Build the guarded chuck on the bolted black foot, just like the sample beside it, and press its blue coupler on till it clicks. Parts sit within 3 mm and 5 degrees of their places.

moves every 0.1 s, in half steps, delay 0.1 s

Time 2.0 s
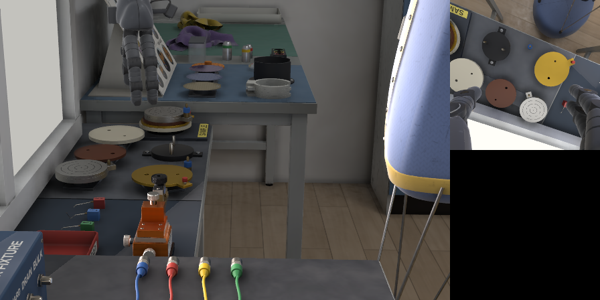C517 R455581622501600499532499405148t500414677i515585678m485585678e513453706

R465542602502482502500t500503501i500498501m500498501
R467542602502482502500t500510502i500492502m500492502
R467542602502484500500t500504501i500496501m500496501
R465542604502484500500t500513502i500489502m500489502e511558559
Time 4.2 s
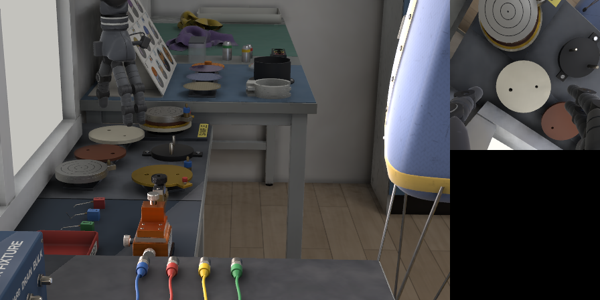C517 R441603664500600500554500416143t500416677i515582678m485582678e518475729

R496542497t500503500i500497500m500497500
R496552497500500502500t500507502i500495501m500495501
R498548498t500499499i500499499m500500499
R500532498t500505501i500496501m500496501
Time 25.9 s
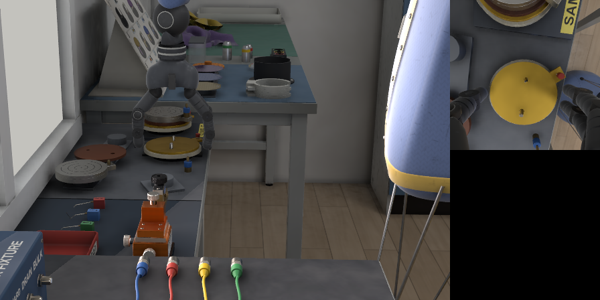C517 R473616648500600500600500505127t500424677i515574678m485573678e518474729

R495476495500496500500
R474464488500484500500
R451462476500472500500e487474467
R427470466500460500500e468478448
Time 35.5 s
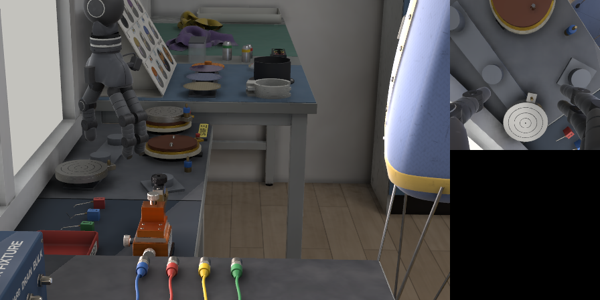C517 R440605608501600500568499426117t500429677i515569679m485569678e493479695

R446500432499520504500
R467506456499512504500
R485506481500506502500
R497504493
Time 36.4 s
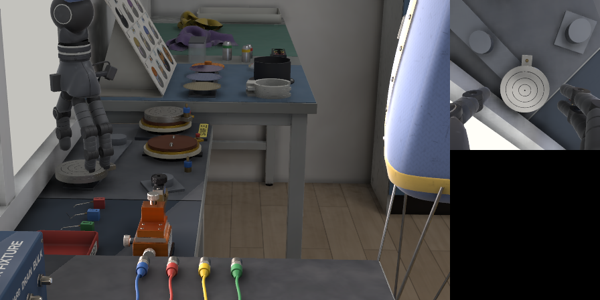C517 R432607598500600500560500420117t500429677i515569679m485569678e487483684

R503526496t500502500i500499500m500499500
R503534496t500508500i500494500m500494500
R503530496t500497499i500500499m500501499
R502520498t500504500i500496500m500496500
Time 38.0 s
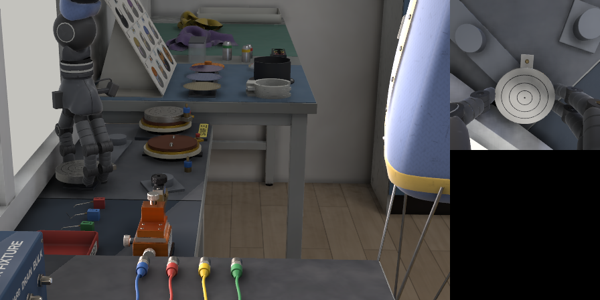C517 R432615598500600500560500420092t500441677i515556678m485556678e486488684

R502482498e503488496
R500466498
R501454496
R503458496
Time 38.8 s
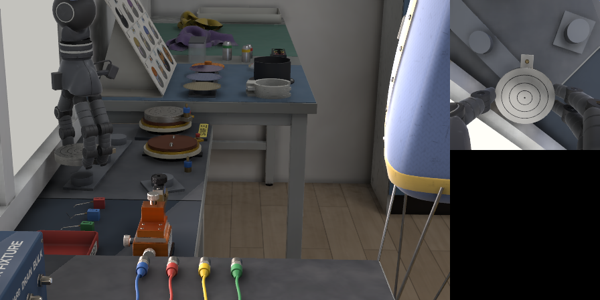C517 R432606598500600500560500420091t500441677i515555678m485555678e488482684

hold
R511494508500508500500
R521494522500516500500
R539496545500528500500
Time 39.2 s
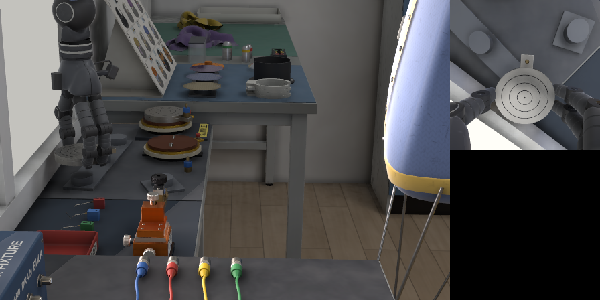C517 R434606599500600500556500417091t500441677i515555678m485555678e489483687

R554496564500542500500e528510576
R566496578500552500500e540510592
R573496585500558500500e547512597
R576496590500560500500e557500597
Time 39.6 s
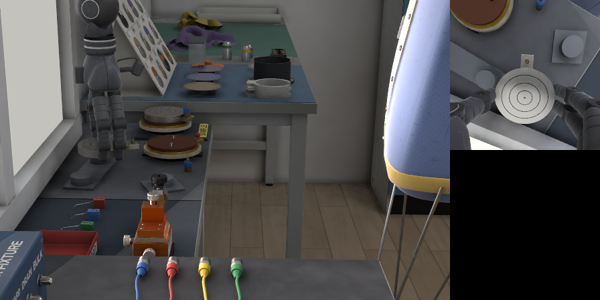C517 R445606613499600500527500404091t500441677i515555678m485555678e497484706

R578496592500560498500e565478588
R578496592500562498500e567484586
R577494588500560498500e568502590
R569500582500554498500e565514584
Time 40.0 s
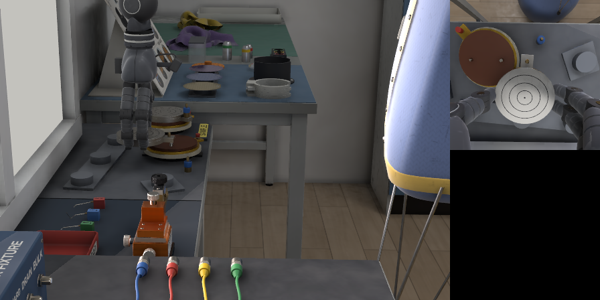C517 R461606633499600500482500402091t500441677i515555678m485555678e512482726

R559504571500548498500e558518568
R539510545500532498500e537518545
R521514522500516498500
R507510505
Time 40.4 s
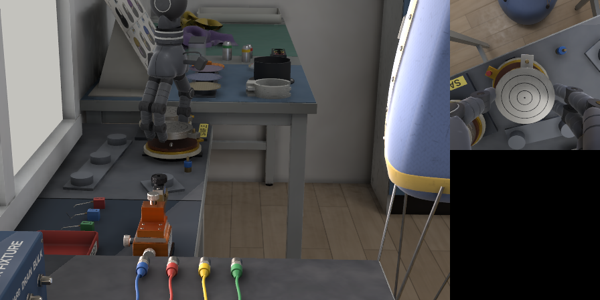C517 R472608647499600499454499411091t500441677i515555678m485555678e520485737

hold
hold
R502494498502500500500
hold
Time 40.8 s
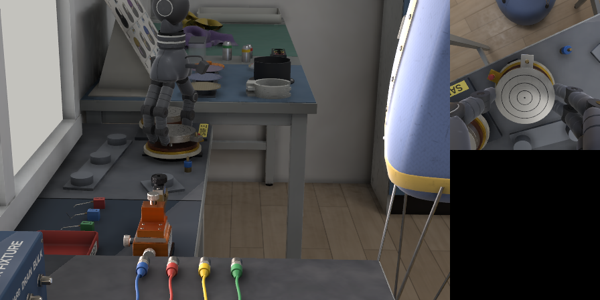C517 R473609647500600500453500412091t500441677i515555678m485555678e520485737

hold
R498498498
hold
R498500498
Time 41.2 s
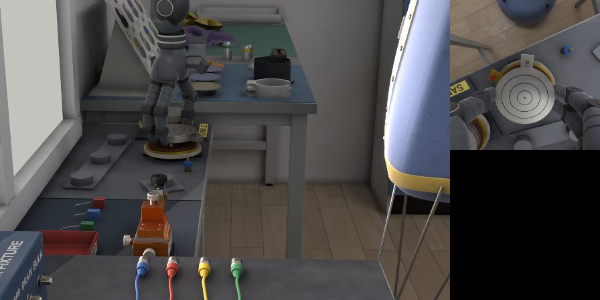C517 R472610647500600500453500412091t500441677i515555678m485555678e520485736

R500500498
R502502498
R503504496
R501506496
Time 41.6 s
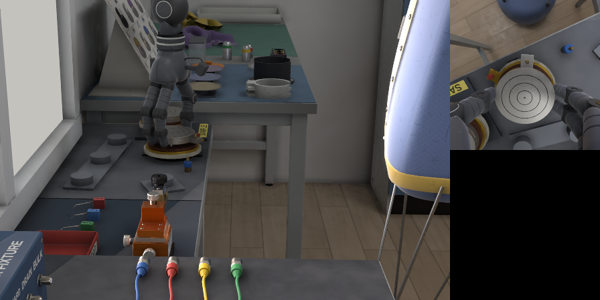C517 R472611647500600500453500412091t500441677i515555678m485555678e519486736

R500504498
hold
R502498498
hold
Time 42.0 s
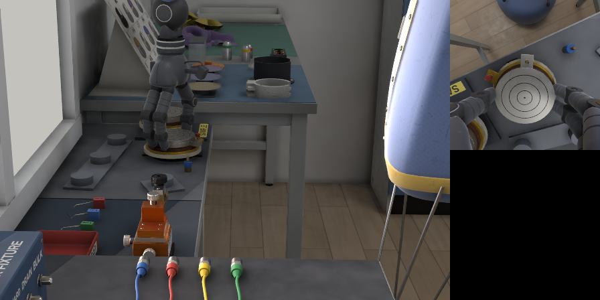C517 R472612647500600500453500412091t500441677i515555678m485555678e519487736

hold
Rt500518499i500486499m500485499
Rt500506500i500495500m500495500
Rt500499500i500501500m500501500
Rt500498500i500502500m500502500
R500498498t500497500i500503500m500503500
Rt500496500i500504500m500504500
Rt500493500i500508500m500508500
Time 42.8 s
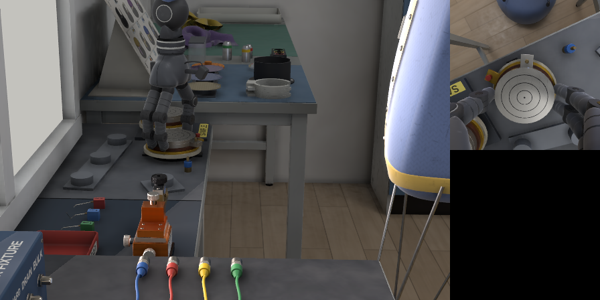C517 R472612647500600500453500412099t500437677i515559678m485559678e519487736

Rt500496500m500506500
Ri500504500
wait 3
R502494498
R503482496500498500500
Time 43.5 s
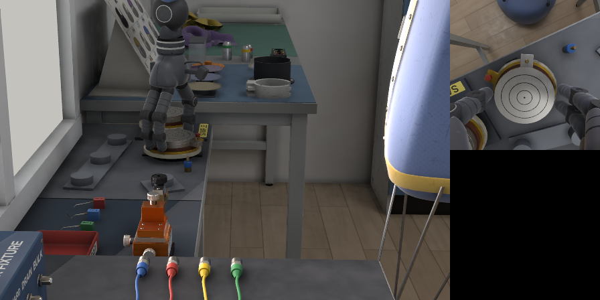C517 R472612647500600500453500412109t500433677i515565678m485564678e519487736

R503466494t500504500i500496500m500497500
R507456485500490500500t500512500i500494500m500493500
R510454475500482500500t500505500i500498500m500497500e502470488
R511466467500476500500t500502500i500495500m500495500
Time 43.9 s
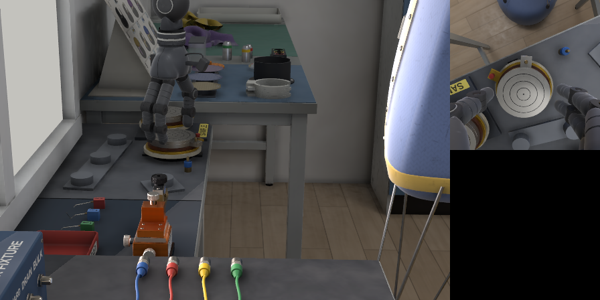C517 R473606645500600500457500409098t500440677i515561678m485560678e520482735

R512480465500474500500t500503500i500495500m500495500
R514492466500474498500t500506500
R514496466500474498500t500509500i500492500m500492500
R514498464500474500500t500508500i500495500m500495500
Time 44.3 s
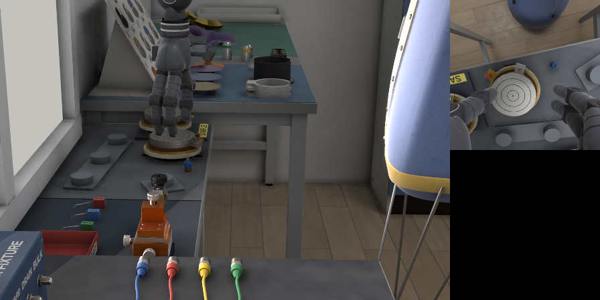C517 R475602638500600500475500403089t500444677i515556678m485556678e517479730

R514496464500474500500t500508500i500492500m500492500
R514496464500474500500t500504500i500495500m500495500e485492479
R514498466500474500500t500504500i500492500m500492500e485492479
R514500466500474500500t500505500i500490500m500495500e485496481
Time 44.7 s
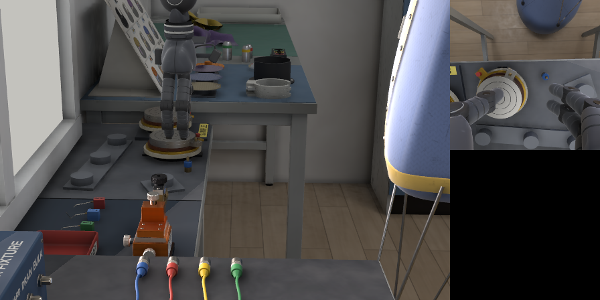C517 R478602631500600500495500400073t500452677i515548678m485548678e513477725

R514500464500474500500t500509500m500492500
R514504464500474500500t500503500i500498500m500498500
R514510466500476500500t500512497i500491498m500489498
R510518475500482500500t500504500i500496500m500497500
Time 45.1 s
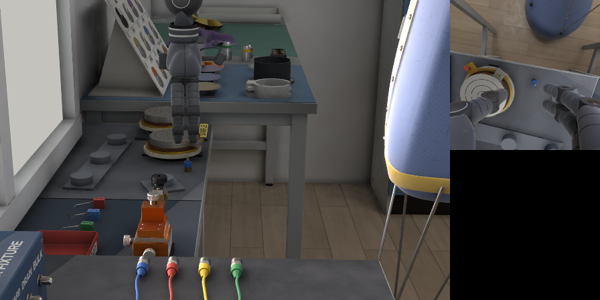C517 R481603624500600500514500401059t500459677i515540678m485541678e508477719

R507522483498488500500t500504500i500495500m500495500
R506516491498494500500t500501501i500497501m500496501
hold
Rt500514497i500489498m500490498
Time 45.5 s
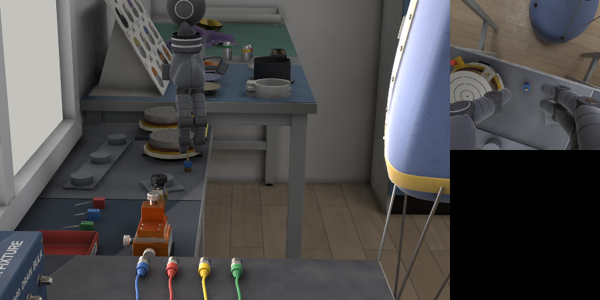C517 R482607621500600500522500402047t500465676i515534678m485535678e506480718

Rt500501500i500499500m500499500
R500498498t500500501i500498500m500498500
R500504498
R500512498t500503500i500496500m500497500
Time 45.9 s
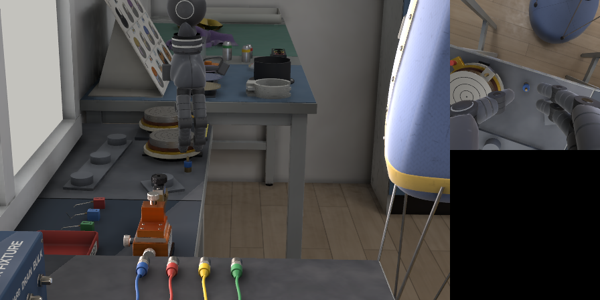C517 R482607621500600500522500402039t500468676i515530678m485531678e506480718

R500520498502500500500t500502500i500499500m500499500
R502526498t500504499i500497500m500498500e491514494
R502528498t500504500i500496500m500496500
R502528498t500504500
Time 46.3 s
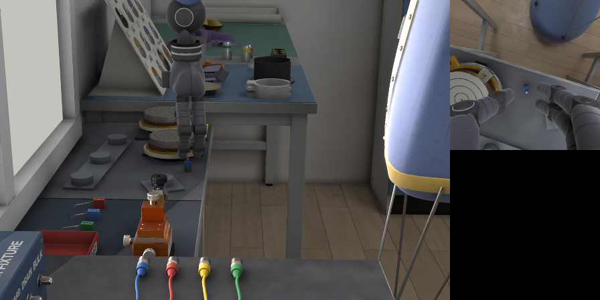C517 R482612621500600500522500402034t500471676i515527678m485528678e504483717

R500524500t500504500i500496500m500496500
R500518500t500504500i500496500m500496500
R502510498i500496500m500496500
Rt500500501i500499500m500500501
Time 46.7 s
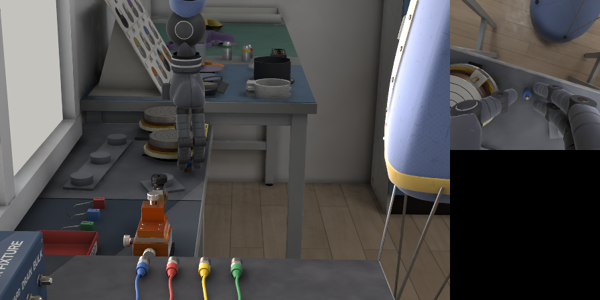C517 R482617621500600500521500402024t500477676i515522678m485523678e503486717

Rt500503499i500498499m500498499
Rt500504500i500496500m500496500
Rt500505500m500495500
Ri500497501
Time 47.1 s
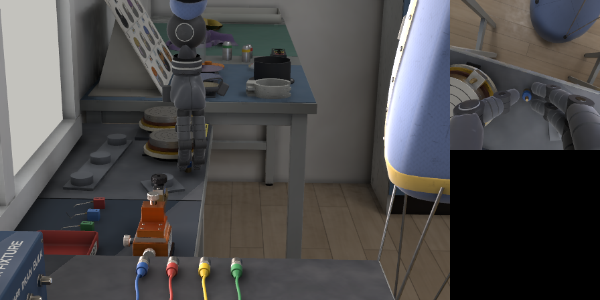C517 R482618621500600500522500402016t500480676i515519678m485520678e503487717

Rt500504500i500496500m500496500
Rt500504500i500495500m500495500
Rt500504500i500495500
Rt500504500i500495500m500495500
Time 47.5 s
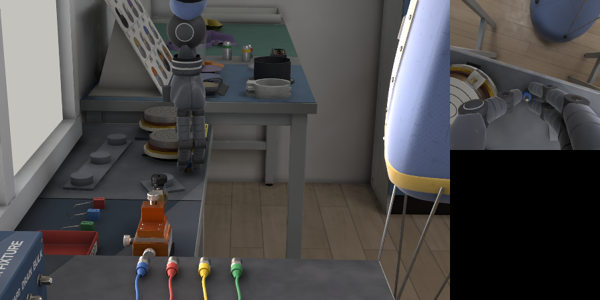C517 R482618621500600500521500402007t500485676i515514678m485515678e503487717

Rt500504500i500495500m500495500
Rt500499500i500495500m500501500
Rt500501500i500499500m500499500
Rt500504498i500498498m500496498
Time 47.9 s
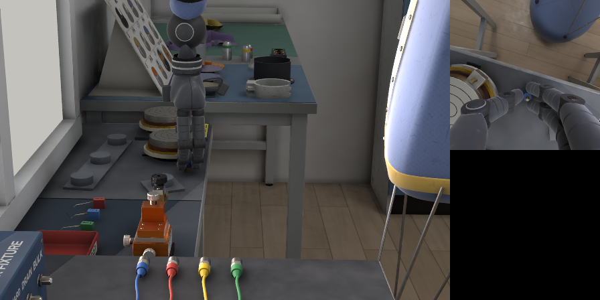C517 R482618621500600500521500402005t500485677i515510679m485514678e503486717

Rt500505498i500499499
R500496498t500505498
R500490498
R502480498i500498499
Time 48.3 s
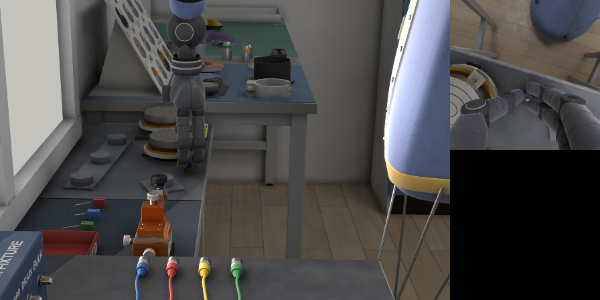C517 R482617621500600500521500402003t500486676i515511678m485513678e503486717

R502468498
R503458496
R501462496
R500474498e510482504
